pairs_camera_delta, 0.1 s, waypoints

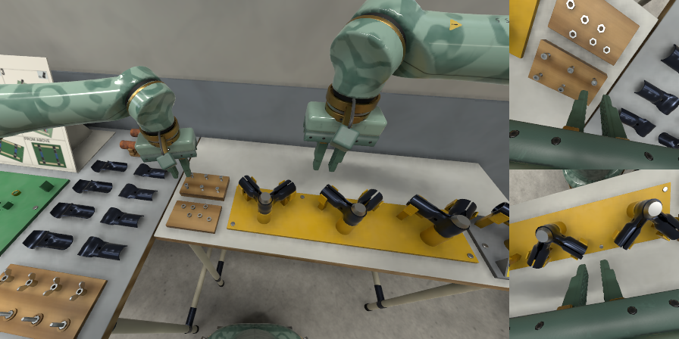R 140 -12 386, 1 65 76, -99 -10 10, 20. L -185 7 489, -1 62 79, -99 11 -10, 20. Base. Head 0 50. Camera 451, 0 -64 -77

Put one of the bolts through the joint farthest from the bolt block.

R: position x=+0 y=+0 z=+0 rotation rx=+0.5 ry=+0.4 rz=+0.6 | L: position x=+2 y=+9 z=+0 rotation rx=+0.0 ry=+0.6 rz=+0.4 | base forward=+0 left=+0 turn_left=+0.0 | head pan=+0.5 tilt=+0.0
